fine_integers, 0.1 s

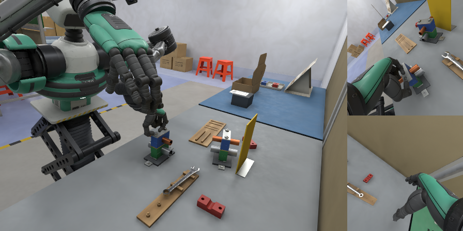R 631 -228 360, 0 0 -100, 100 0 0, 96, tips 15 -12 123, 21 106 124, 4 106 125, -13 107 122, -28 104 102. L 482 25 111, 0 0 -100, -9 -100 0, 11, tips 17 -28 106, 18 -66 108, 7 -43 74, -10 -41 66, -21 -39 60. Base. Camera 889 -473 483, -51 76 -42, 81 58 6
63115,-22764,36027,22183,22192,-19,9600,1497,-1205,12306,2110,10566,12424,396,10633,12532,-1253,10669,12162,-2814,10437,10222,48184,2464,11115,31356,-1483,48,1129,1746,-2826,10632,1775,-6605,10823,657,-4305,7373,-954,-4051,6558,-2135,-3861,5992,0,0,0

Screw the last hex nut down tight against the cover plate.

63097,-22766,36047,22182,22194,-14,9600,1492,-1200,12307,2112,10562,12425,393,10631,12533,-1256,10666,12164,-2815,10434,10224,48184,2436,11113,31344,-1540,36,676,1746,-3226,10632,1775,-6105,10823,656,-4306,7384,-956,-4054,6572,-2116,-3862,5996,-5,7,3
